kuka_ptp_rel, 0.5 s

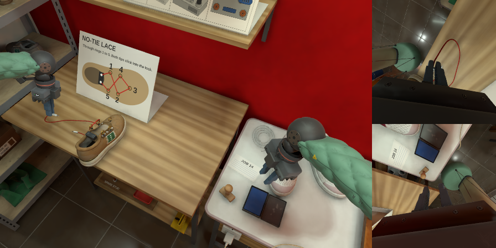R joints 106 81 -113 122 -77 78 102, 570 -430 197, -11 23 -97, -90 -44 0, 24. L joints 99 60 -115 104 99 -90 134, 684 414 136, -32 9 -94, 95 6 -32, 6. Torso joints 664. Base. Camera 151 -287 928, 60 16 -79, 24 -97 -1

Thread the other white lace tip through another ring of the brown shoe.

R: PTP_REL {A1 -0.06, A2 0.00, A3 -0.09, A4 0.01, A5 -0.09, A6 -0.13, A7 -0.02}
L: PTP_REL {A1 -2.34, A2 -8.57, A3 3.66, A4 0.17, A5 6.89, A6 2.19, A7 2.93}
L: GRIP(6.2)
SET_torso({t1 1.4})
